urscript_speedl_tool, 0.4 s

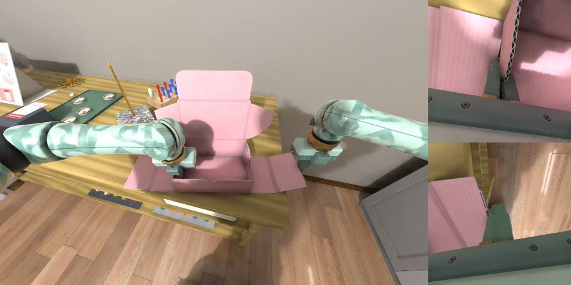R 288 404 271, -1 100 0, 100 1 -2, 0. L -106 409 276, 1 95 30, 100 -1 -2, 3. Base. Head 0 46. Camera 428, 0 72 70, 100 0 0

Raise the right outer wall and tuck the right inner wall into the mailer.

speedl(in_tool([-0.001, -0.067, -0.069, 0.00, 0.00, -0.02]), a=5) # right
rq_move(255) # right
speedl(in_tool([0.000, 0.000, 0.000, 0.00, 0.00, 0.00]), a=5) # left
rq_move(255) # left
set_base([0.000, 0.000, -0.002])
set_head([0.00, 0.00])
